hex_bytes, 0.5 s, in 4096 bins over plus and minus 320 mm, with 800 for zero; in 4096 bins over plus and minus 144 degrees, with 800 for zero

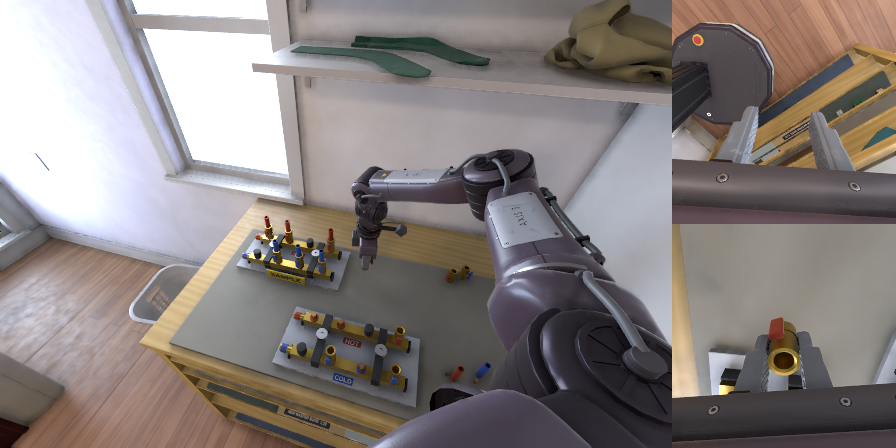R 91 651 554, 0 100 1, -7 1 -100, 24. L -305 579 9, 0 100 0, -54 0 84, 46. Base. Camera 763, 0 67 74, 100 0 0

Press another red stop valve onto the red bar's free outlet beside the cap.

75BA2F73E800800AE7FED80280280180080080095F800800800
